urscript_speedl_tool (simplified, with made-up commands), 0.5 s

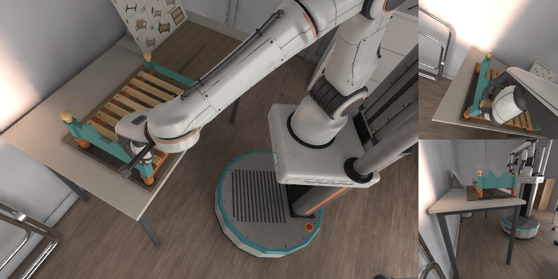R -150 631 337, -1 100 -2, -73 1 69, 23, tips 21 44 177, 34 88 178, 9 90 178, -14 57 88, -30 57 80. Base. Camera 1617, 7 84 54, 100 -8 0

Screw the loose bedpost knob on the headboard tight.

speedl(in_tool([-0.002, 0.002, -0.001, 0.00, 0.00, 1.93]), a=5)
rq_move(239)
set_thumb([0.000, 0.000, 0.000])
set_index([0.000, 0.000, 0.000])
set_middle([0.000, 0.000, 0.000])
set_ring([-0.001, 0.003, -0.010])
set_little([-0.002, 0.003, -0.008])
set_base([0.000, 0.000, 0.000])
